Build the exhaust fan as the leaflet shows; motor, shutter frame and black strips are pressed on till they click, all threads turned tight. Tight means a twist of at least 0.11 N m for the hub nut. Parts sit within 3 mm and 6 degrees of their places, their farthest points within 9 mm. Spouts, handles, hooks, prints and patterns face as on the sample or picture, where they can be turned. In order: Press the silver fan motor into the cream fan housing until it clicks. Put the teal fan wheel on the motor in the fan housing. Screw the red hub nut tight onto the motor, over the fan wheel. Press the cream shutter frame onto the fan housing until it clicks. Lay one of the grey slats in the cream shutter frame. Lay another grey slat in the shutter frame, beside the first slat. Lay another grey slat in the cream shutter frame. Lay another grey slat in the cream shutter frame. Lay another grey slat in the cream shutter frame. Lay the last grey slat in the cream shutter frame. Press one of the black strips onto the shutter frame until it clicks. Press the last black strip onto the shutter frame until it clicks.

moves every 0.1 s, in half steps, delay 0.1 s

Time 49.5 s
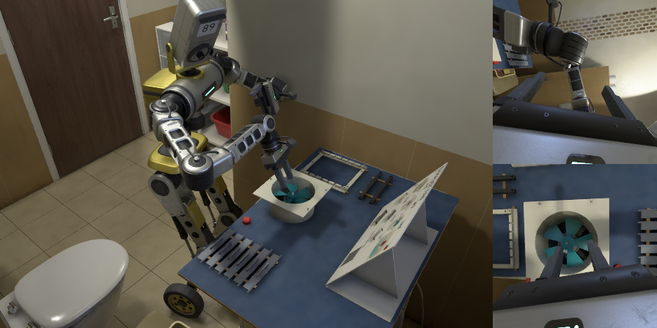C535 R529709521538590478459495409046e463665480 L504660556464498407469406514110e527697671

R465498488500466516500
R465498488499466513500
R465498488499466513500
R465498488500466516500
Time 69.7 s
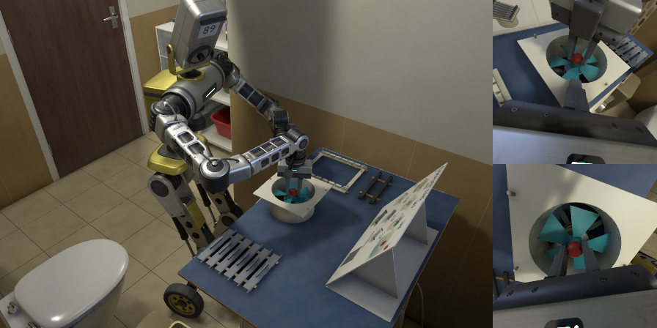C535 R535723525500600500403500523027e473675488 L533716545510556418401500487000e519711657

R500498500500560500500
R500498500500522500500
hold
hold
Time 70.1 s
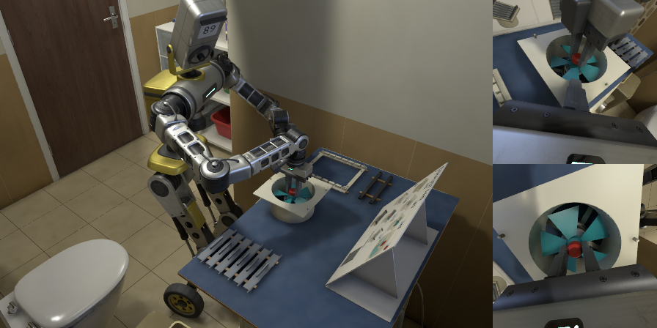C535 R535723525500600500424500565027e473675488 L533716545510556418401500487000e519711657

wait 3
R500496500
hold
hold
R500496500500474500510
R500496500500444500500
R500498500499420502500
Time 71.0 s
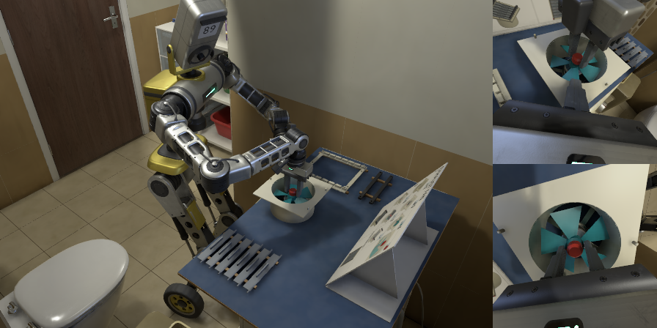C535 R535723525500600500419500559036e473675488 L533716545510556418401500487000e519711657

R500502500499404502500
R502502501500396500500
R500502500500396500500
R500500500500396500500
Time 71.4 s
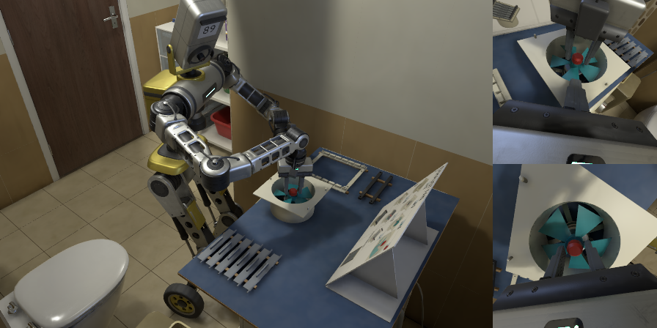C535 R535722525500600500401500485037e474673488 L533716545510556418401500487000e519711657

R501500498500394500500
R501500498500394500500
R500502500500396500500
R500502500500396500500
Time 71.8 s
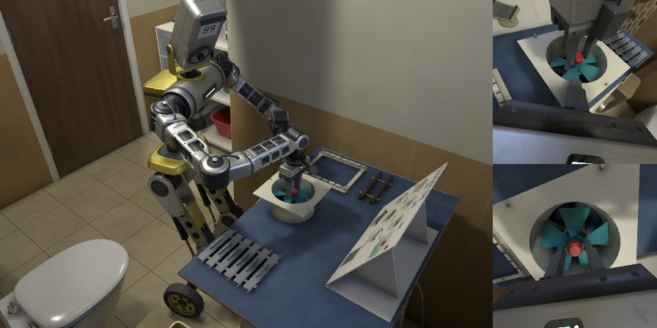C535 R535722525500600500441500419037e474671488 L533716545510556418401500487000e519711657

R500500500500394500500
R501500498499394502500
R501500498499396502500
R500500500500396500500
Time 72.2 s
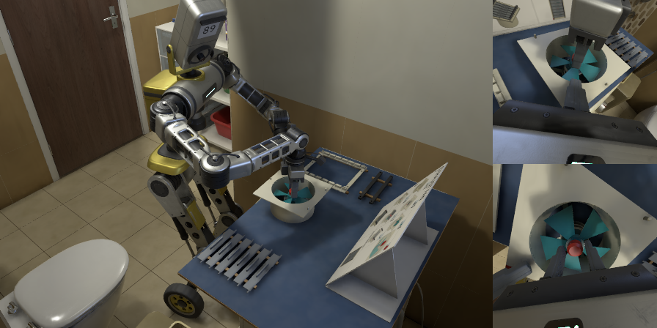C535 R535722525500600499517499401037e474670487 L533716545510556418401500487000e519711657

R500502500502396501500
R500502500502396501500
R502500501500394500500
R501500498500394500500
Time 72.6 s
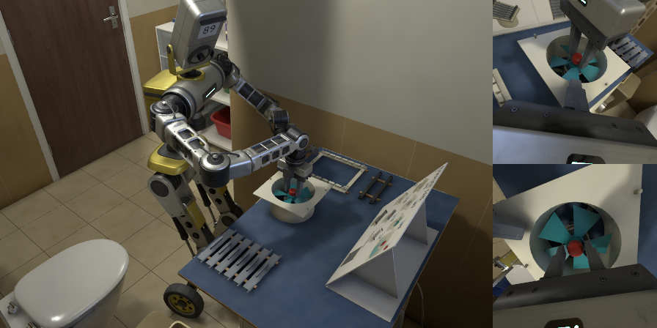C535 R535723525500600500582500442037e474669487 L533716545510556418401500487000e519711657

R501500498500396500500
R501500498500396500500
R500500500500394500500
R500500500500394500500
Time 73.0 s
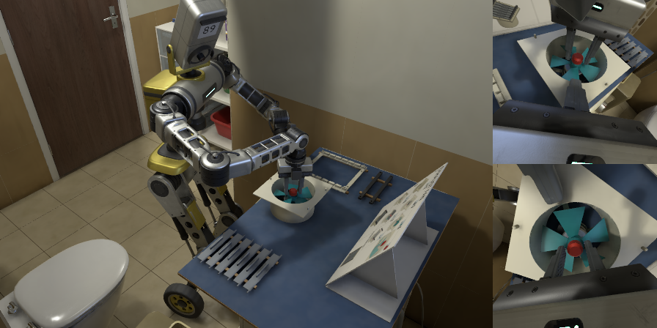C535 R535722525500600500598500518037e474668487 L533716545510556418401500487000e519711657

R500502500500396500500
R500502500499396502500
R502500501499396502500e505490503
R502500501502394501500
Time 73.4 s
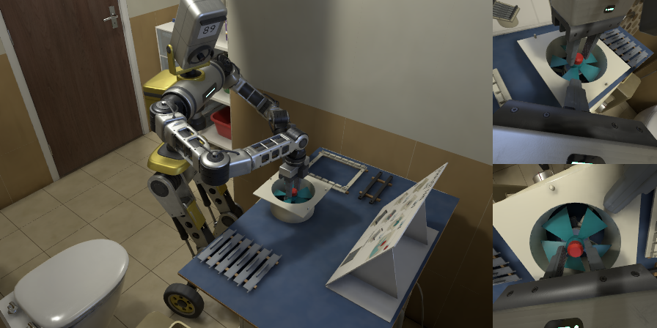C535 R535723525500600499557501582037e474667487 L533716545510556418401500487000e519711657

R501500498500394500500
R499502497500396500500
R500500500500402500500
R500500500500440500500
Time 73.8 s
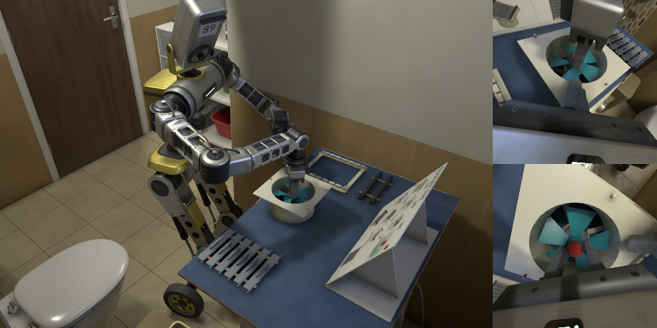C535 R535723525500600500491500600037e474666487 L533716545510556418401500487000e519711657

R500500500500478500500
hold
hold
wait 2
R503502499
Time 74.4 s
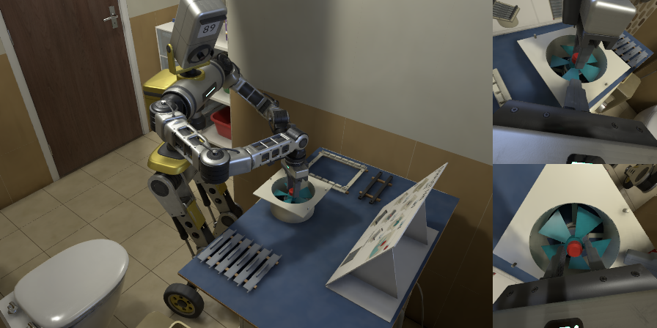C535 R535722525500600500464500593037e474666487 L533716545510556418401500487000e519711657

R503504499
hold
hold
hold
R500500500500526500486
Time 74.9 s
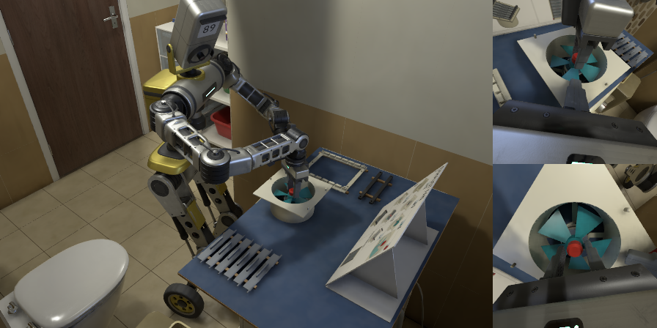C535 R535723525500600500464500593037e474666487 L533716545510556418401500487000e519711657

R500500500500556500500
R500500500500580500500
R500500500500596500500
R500500500500604500500
